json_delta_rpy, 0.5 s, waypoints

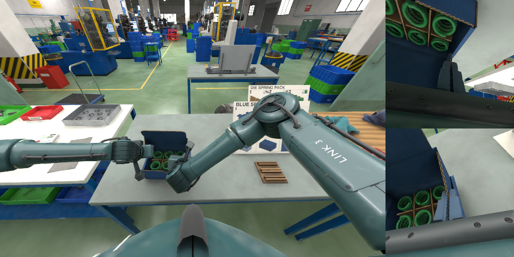R 476 29 137, 83 -5 -56, -9 -100 -4, 2. L 484 211 146, 61 4 -79, -10 99 -3, 2. Base. Head 0 40. Camera 113 0 605, 76 0 -65, 0 -100 0

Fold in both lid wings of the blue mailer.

{"right": {"position": {"x": -7.5, "y": -3.8, "z": -19.9}, "rotation": {"roll": -2.1, "pitch": -5.9, "yaw": 2.6}, "grip": 0.00}, "left": {"position": {"x": -15.1, "y": 4.4, "z": -20.5}, "rotation": {"roll": 2.6, "pitch": -14.2, "yaw": -4.7}, "grip": 0.00}, "base": {"forward": 0.1, "left": 0.2, "turn_left": 0.0}}
